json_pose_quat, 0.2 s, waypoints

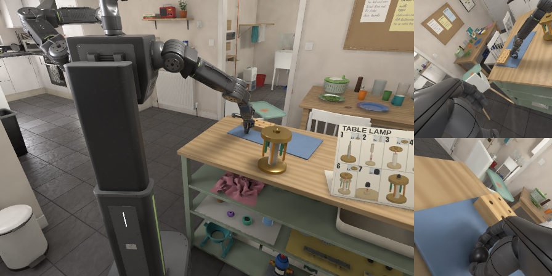R 488 -566 850, 0 0 -100, 94 -35 0, 20, tips 13 21 105, 20 53 106, 5 55 105, -9 34 55, -18 33 50. L 481 123 1332, -1 -2 -100, -46 89 -1, 37, tips 12 -14 105, 19 -64 105, 5 -64 105, -8 -34 55, -18 -33 50. Base. Camera -842 -379 1476, 89 4 -45, 4 -100 -1
{"right": {"position": [0.488, -0.566, 0.850], "rotation": [0.001, -0.821, -0.571, 0.002], "gripper": 0.020, "thumb": [0.013, 0.021, 0.105], "index": [0.020, 0.053, 0.106], "middle": [0.005, 0.055, 0.105], "ring": [-0.009, 0.034, 0.055], "little": [-0.018, 0.033, 0.050]}, "left": {"position": [0.481, 0.123, 1.332], "rotation": [0.009, 0.239, -0.971, 0.007], "gripper": 0.037, "thumb": [0.012, -0.014, 0.105], "index": [0.019, -0.064, 0.105], "middle": [0.005, -0.064, 0.105], "ring": [-0.008, -0.034, 0.055], "little": [-0.018, -0.033, 0.050]}, "base": [0.000, 0.000, 0.000]}

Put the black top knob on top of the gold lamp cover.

{"right": {"position": [0.475, -0.569, 0.888], "rotation": [0.001, -0.826, -0.564, 0.002], "gripper": 0.004, "thumb": [0.014, 0.034, 0.101], "index": [0.019, 0.046, 0.104], "middle": [0.005, 0.051, 0.103], "ring": [-0.009, 0.034, 0.052], "little": [-0.017, 0.032, 0.048]}, "left": {"thumb": [0.013, -0.014, 0.105], "index": [0.020, -0.065, 0.105], "little": [-0.018, -0.033, 0.049]}, "base": [0.000, 0.000, 0.001]}
